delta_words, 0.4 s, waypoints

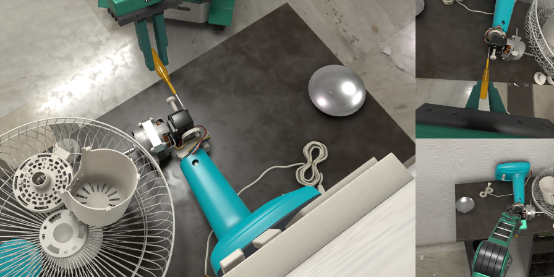R -109 845 483, 7 92 -39, -86 -15 -49, 20. Camera 901, 0 94 35, 100 0 0

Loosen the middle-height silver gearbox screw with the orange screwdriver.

R right 4 down 2 near 1 tipnear 16 ccw 1 tipleft 27 close 20
